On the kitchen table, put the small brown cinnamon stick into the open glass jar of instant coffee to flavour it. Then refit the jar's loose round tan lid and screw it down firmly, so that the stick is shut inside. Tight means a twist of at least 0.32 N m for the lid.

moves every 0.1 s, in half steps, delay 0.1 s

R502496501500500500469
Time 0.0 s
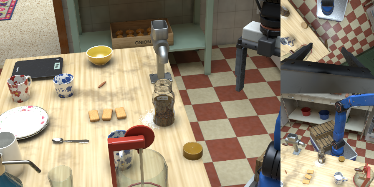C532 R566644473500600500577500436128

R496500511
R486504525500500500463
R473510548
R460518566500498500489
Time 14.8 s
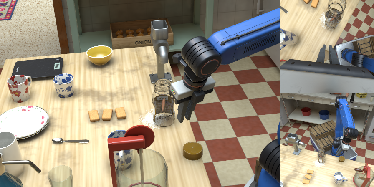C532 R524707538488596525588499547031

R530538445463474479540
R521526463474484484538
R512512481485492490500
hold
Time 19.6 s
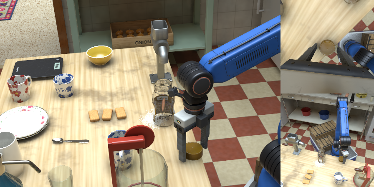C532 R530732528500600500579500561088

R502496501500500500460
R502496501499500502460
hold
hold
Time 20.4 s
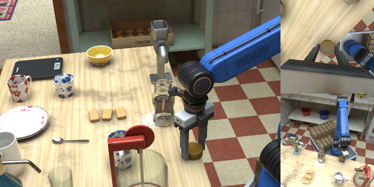C532 R530732528500600499579501561064

hold
hold
hold
hold
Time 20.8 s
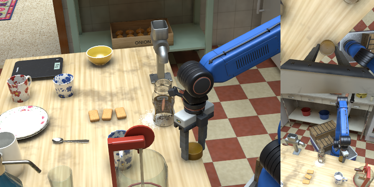C532 R530732528500600500579500561064

hold
R502478501
R501456503502500501500
R499432515
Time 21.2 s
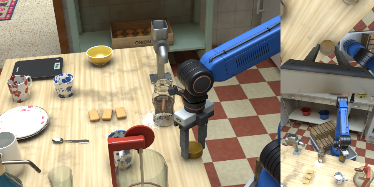C532 R530728528500600500579500561064

R493416529504500501500
R485406544507500505500
R480404557509500505500
R479408567510500506500
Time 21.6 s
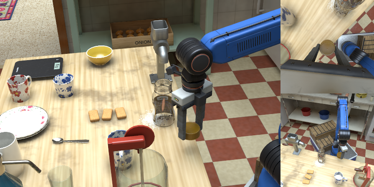C532 R528713535498600503579500562064

R478414575510500506500
R474420580510500508500
R473424582510500508500
R474432580510500506500
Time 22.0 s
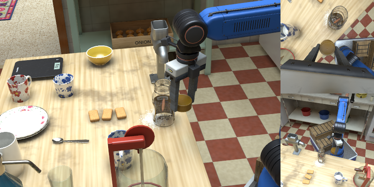C532 R522695550493599508579501562064

R476440574509500505500
R480456559507500503500
R487470540506500502500
R495484519
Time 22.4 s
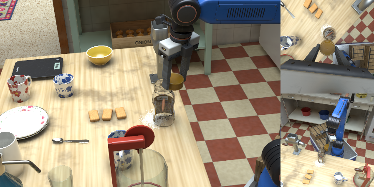C532 R517685563490599512579500562064

hold
hold
hold
R504496501
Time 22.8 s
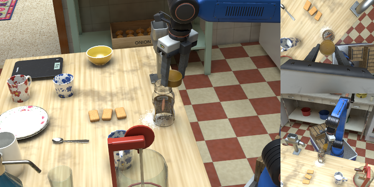C532 R516684565490599513579500562064

hold
R504496501
hold
hold
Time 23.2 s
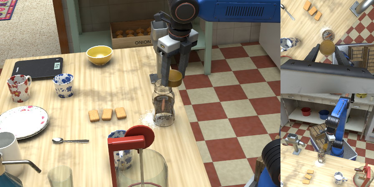C532 R517684565490599513579500562064

hold
hold
hold
hold
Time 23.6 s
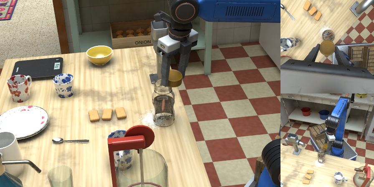C532 R517684565490599513579500562064

R501498503501500503500
R492514514503500503500
R484528526507500505500
R479528533
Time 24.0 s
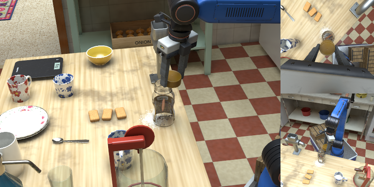C532 R515686567488598515579500562064

R480516531
R483508528
R485506522
R489502517500500500500
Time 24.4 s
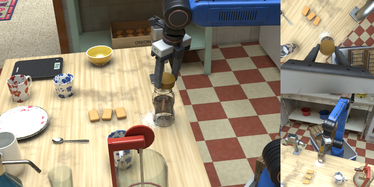C532 R511690573488598516579500562064

R493500512496500499500
R497500507490500494500
R501502503485500490500
R502506501483500487500
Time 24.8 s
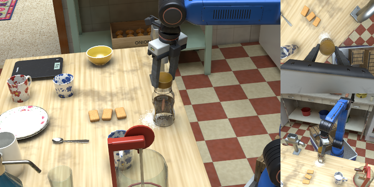C532 R509691575491599511579501562064

R504508500485500488500
R503510499489500489500
R503512499492500493500
R503514499495500496500
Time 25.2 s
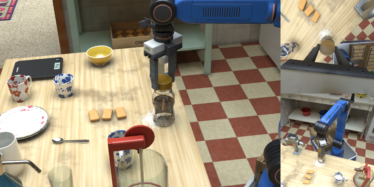C532 R509694575499600502579500562064

R504514500
R503508499
hold
hold
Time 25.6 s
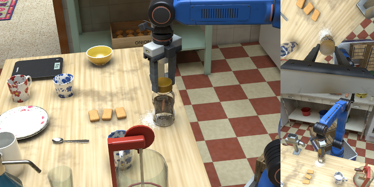C532 R509696575500600500579500562064

hold
hold
hold
hold
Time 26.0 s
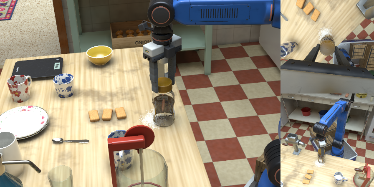C532 R509696575500600500579500562064

hold
hold
hold
hold
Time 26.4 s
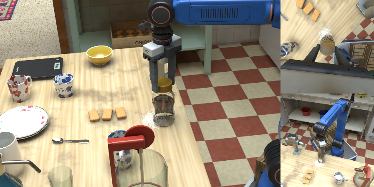C532 R509696575500600500579500562064

hold
hold
hold
hold
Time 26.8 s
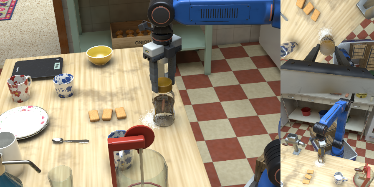C532 R509696575500600500579500562064

hold
R502504501500504500500
R502510501500516500500
R502516501500528500500
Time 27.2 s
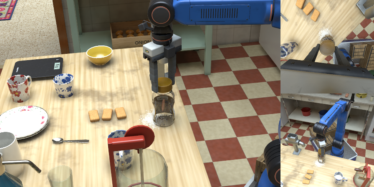C532 R509696575500600500580500560064

R502522501500536500500
R502526501500544500500
R502526501500568500500
R502526501501592498500
